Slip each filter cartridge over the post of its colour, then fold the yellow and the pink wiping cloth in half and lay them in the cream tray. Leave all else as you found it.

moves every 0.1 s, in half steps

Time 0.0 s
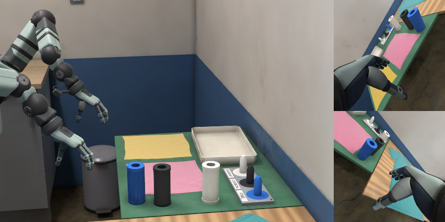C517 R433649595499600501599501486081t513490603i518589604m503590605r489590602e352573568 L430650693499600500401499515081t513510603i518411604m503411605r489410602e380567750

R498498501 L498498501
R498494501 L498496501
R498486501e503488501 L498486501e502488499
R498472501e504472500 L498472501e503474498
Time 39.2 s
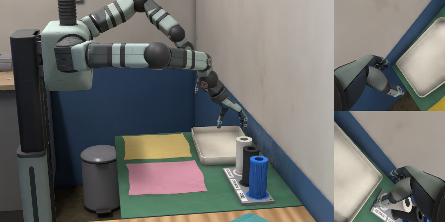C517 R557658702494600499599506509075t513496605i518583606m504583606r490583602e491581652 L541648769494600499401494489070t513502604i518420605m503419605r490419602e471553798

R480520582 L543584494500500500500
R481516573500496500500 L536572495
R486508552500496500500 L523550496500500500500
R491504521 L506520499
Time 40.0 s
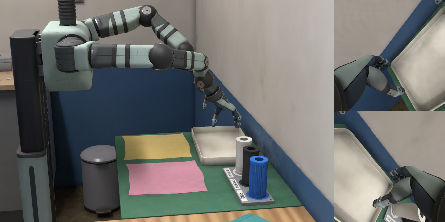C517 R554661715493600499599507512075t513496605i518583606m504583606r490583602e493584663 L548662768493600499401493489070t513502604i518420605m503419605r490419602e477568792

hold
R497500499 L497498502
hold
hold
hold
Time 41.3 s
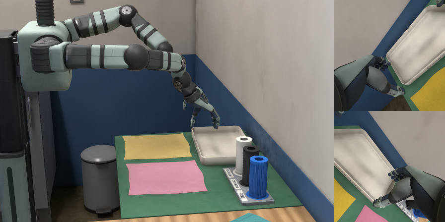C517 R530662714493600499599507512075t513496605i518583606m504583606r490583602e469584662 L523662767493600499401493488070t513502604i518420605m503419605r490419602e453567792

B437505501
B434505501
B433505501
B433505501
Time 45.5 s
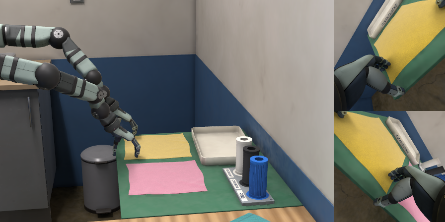C517 R458690714493600499599507513070t513498605i518581605m504581606r490581602e399600666 L452689765493600499401493487070t513502604i518420605m503419605r490419602e386588784

L497498499
hold
R497500499 L497500499
L497502499
R495502498 L496502500
R495504498 L496502500
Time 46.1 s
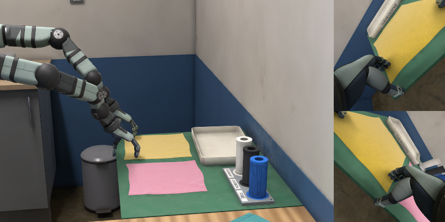C517 R457690714493600499599507513070t513498605i518581605m504581606r490581602e398601666 L452690765493600499401493487070t513502604i518420605m503419605r490419602e386589784

R496504500 L496504500
R496504500 L496504500
L496502500
R495504498 L496504500
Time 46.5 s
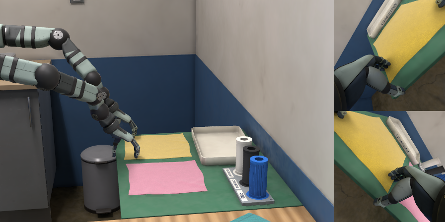C517 R457691714494600499599506513071t513498605i518581605m503581605r490581602e398601666 L451691765494600499401494487071t513502604i518420605m503419605r490419602e386590784

R490504499 L490504499
R483504498m500499500 L482504496
R477504497 L473504497
R469504494 L465504495m500505501
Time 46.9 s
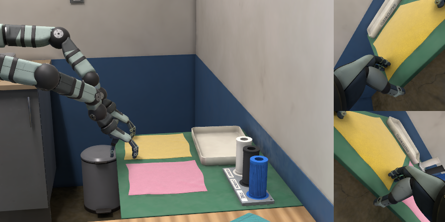C517 R455691713494600499599506513073t513498605i518581605m503586605r490581602e398601665 L448691765494600499401494487073t513502604i518420605m503414604r490419602e386588785

R465502495m500493500 L459502496m500507501
R463502496 L459502496m500509501
R465502495m500492501 L460502495m500509501
R465502495m500493501 L460504495m500508500
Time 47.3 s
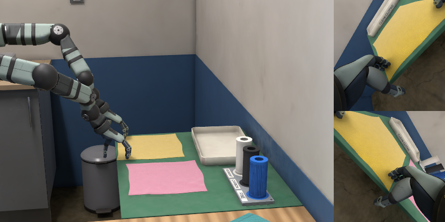C517 R448691712494600499599506513071t513498605i518581605m503582605r490581602e398600661 L441691764494600500401494487071t513502604i518420605m503417605r490419602e385585787

R468502495m500493501 L461504497m500508500
R468502495 L461502497
R475502496 L469502499m500507501
R485504497m500494500 L483502498m500506501
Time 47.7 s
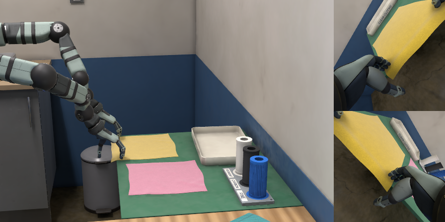C517 R443691712494600499599506513070t513498605i518581605m503580605r490581602e398599658 L435691763494600499401494487070t513502604i518420605m503421605r490419602e385583789

Lm500505501
hold
Lm500504500
R493502499
R493502499500498500500m500496501 L493504499500500500500
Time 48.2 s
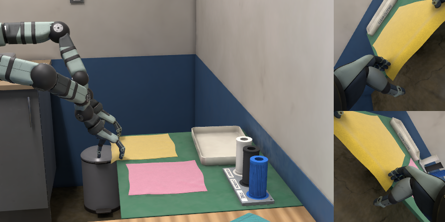C517 R443691712494600499599506513070t513498605i518581605m503579605r490581602e398599658 L435691763494600500401494487069t513502604i518420605m503421605r490419602e385583789

R493504499500498491500 L493504499500500491500m500503500
R495504498503500480500m500497501 L496504500501500481500
R495506498505500472500 L497506502503500473500
R496506500505498468500m500499500 L498506501505500468500m500500501
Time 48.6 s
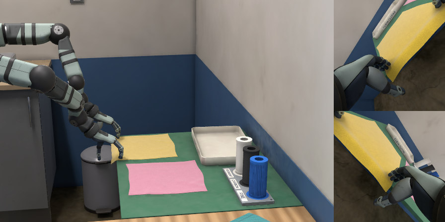C517 R443692712511599501599489513068t513498605i518581605m503577606r490581602e398600656 L435692763510599501401510487068t513502604i518420605m503423605r490419602e385585789

R498506501504498466500m500502500 L500504500505500465500m500498500
R498506501504500466500m500504500 L500506500505500465500m500496500
R498508501505500465500 L500508500503500464500
R498508501505500465500m500502499 L500510500503500464500
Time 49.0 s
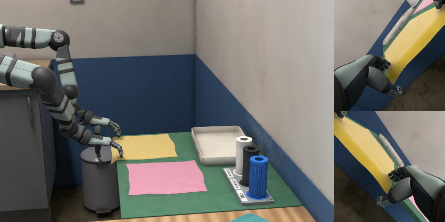C517 R444694712536593504592464513070t513498605i518581605m503580606r490581602e398602658 L437694763536593504408536488070t513502604i518420605m503420605r490419602e385592787

R500508500505500465500 L500510500505500465500
R500508500505500465500 L500510500505500465500
R503508501505500468500 L501508502505500468500
R505506502505500472500 L504506503503500473500
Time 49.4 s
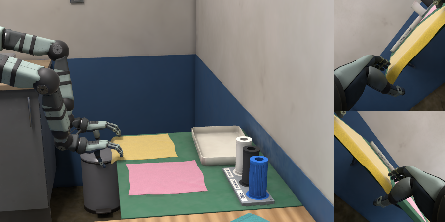C517 R445695712557582507581442511070t513498605i518581605m503580605r490581602e397606670 L438695764558581507419558489070t513502604i518420605m503420605r490419602e384601781

R514504504503500480500 L514506501502500483500
R524504505501500490500 L524504502501500490500
R534502504 L532502505
R534500504 L534500504
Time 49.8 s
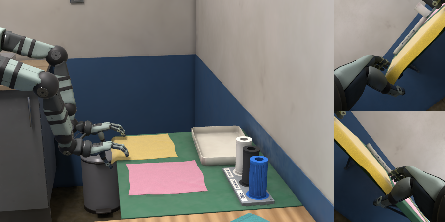C517 R452696713563577508577437511070t513498605i518581605m503580605r490581602e395610675 L444696764563577508423563490070t513502604i518420605m503420605r490419602e383606778

R519498501 L520498503
L504498503
hold
hold
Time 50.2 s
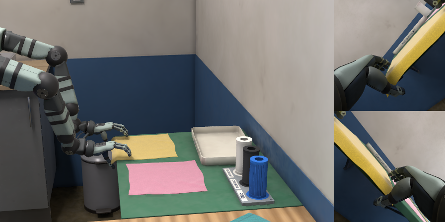C517 R453696713563577508577437511070t513498605i518581605m503580605r490581602e395611674 L446696765563577508423563490070t513502604i518420605m503420605r490419602e383607778

Rt500501500i500497500m500498500r500499500 L497498499t500497501i500503501m500501500r500501500
R497498499t500504500i500494500m500495500r500495500 L497498499t500494501i500506501m500504500r500505500
R496496500t500505500i500493500m500495500 L496496500t500494500i500506500m500505500
R493494499i500493501m500495501r500495500 L493494499i500503500m500505500r500505500
